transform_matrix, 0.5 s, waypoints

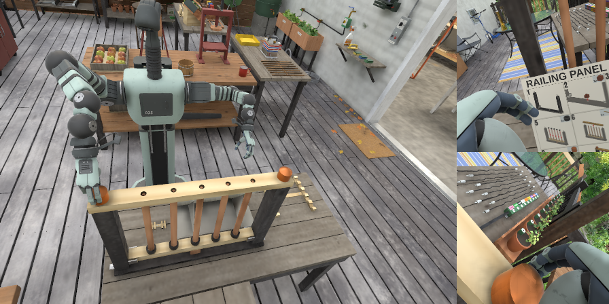R 620 -197 1169, 2 0 -100, 100 1 2, 41, tips 12 14 104, 20 68 105, 6 67 105, -9 36 47. L 296 401 961, 21 -45 -87, -91 -42 0, 61, tips 12 -3 104, 20 -76 105, 5 -76 105, -8 -34 56. Base. Camera 1132 -26 1814, -67 29 -68, 26 95 15
right matrix: -0.007 1.000 0.016 0.620 1.000 0.007 -0.001 -0.197 -0.001 0.016 -1.000 1.169; gripper: 0.041; thumb: 0.012 0.014 0.104; index: 0.020 0.068 0.105; middle: 0.006 0.067 0.105; ring: -0.009 0.036 0.047
left matrix: 0.365 -0.907 0.210 0.296 -0.786 -0.421 -0.453 0.401 0.499 0.000 -0.867 0.961; gripper: 0.061; thumb: 0.012 -0.003 0.104; index: 0.020 -0.076 0.105; middle: 0.005 -0.076 0.105; ring: -0.008 -0.034 0.056
base: 0.000 0.000 0.000

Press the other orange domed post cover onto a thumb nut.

right matrix: -0.008 1.000 -0.001 0.621 1.000 0.008 -0.004 -0.198 -0.004 -0.001 -1.000 1.163; gripper: 0.043; thumb: 0.012 0.013 0.104; index: 0.020 0.069 0.105; middle: 0.005 0.068 0.105; ring: -0.009 0.036 0.046
left matrix: 0.365 -0.907 0.209 0.298 -0.786 -0.421 -0.452 0.400 0.498 0.001 -0.867 0.960; gripper: 0.060; thumb: 0.012 -0.001 0.104; index: 0.020 -0.075 0.105; ring: -0.008 -0.034 0.055
base: 0.000 0.001 0.001
